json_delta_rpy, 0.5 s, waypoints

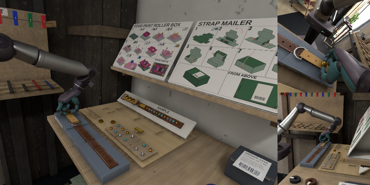R 483 131 34, 0 0 -100, -100 8 0, 9, tips 17 29 106, 18 62 107, 7 43 72, -10 40 64, -21 39 58. Base. Camera 207 -605 402, 69 66 -30, 71 -70 8

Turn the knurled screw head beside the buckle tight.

{"arm": {"position": {"x": 2.3, "y": -1.2, "z": 0.2}, "rotation": {"roll": -0.2, "pitch": 0.3, "yaw": -68.7}, "grip": 0.00, "thumb": {"thumb_x": 1.0, "thumb_y": 10.0, "thumb_z": -4.0}, "index": {"index_x": 1.0, "index_y": -9.0, "index_z": -4.0}, "middle": {"middle_x": 0.0, "middle_y": 0.0, "middle_z": -5.9}, "ring": {"ring_x": 0.1, "ring_y": -0.1, "ring_z": -5.8}, "little": {"little_x": 0.4, "little_y": 0.8, "little_z": -4.6}}}
